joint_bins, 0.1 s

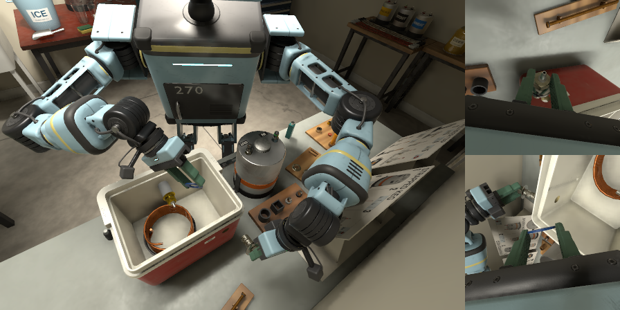R joints 90 36 -62 121 73 -71 105, 460 -26 1063, 28 60 -75, -34 -67 -67, 42. L joints 109 29 -99 68 111 -68 -128, 602 139 939, -1 -37 -93, 31 -88 35, 25. Torso joints 457. Base. Camera 780 22 1542, -64 9 -76, 7 100 6

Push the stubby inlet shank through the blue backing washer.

127 129 123 131 119 131 115 74 122 117 130 108 137 120 122 0 128 128 128 128
